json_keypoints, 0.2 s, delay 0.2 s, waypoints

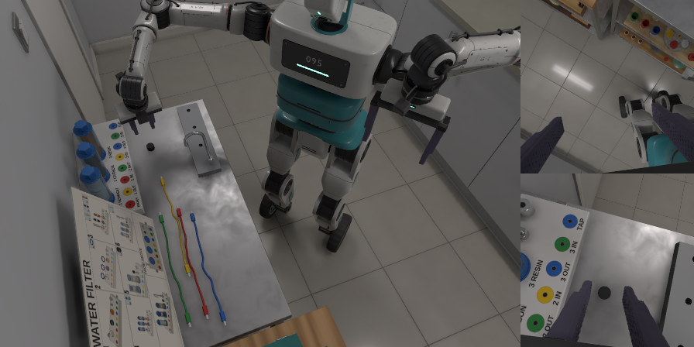R 418 -465 960, -19 -29 -94, -84 54 0, 46. L 325 297 1228, 0 0 -100, 0 -100 0, 128. Base. Camera 1009 327 1962, -50 -29 -81, -50 86 0
{"right": {"points": [440.2, -430.5, 1073.0, 445.6, -482.3, 960.1, 390.3, -447.2, 960.3]}, "left": {"points": [324.9, 296.7, 1347.9, 324.9, 222.7, 1227.9, 324.9, 370.7, 1227.9]}, "base": [0.0, 0.0, 0.000]}

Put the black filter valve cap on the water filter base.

{"right": {"points": [422.6, -425.0, 1061.5, 450.9, -468.9, 948.6, 385.7, -462.5, 948.8]}, "left": {"points": [325.1, 297.0, 1347.9, 325.2, 223.0, 1227.9, 325.1, 371.0, 1227.9]}, "base": [-0.2, 0.0, 0.000]}
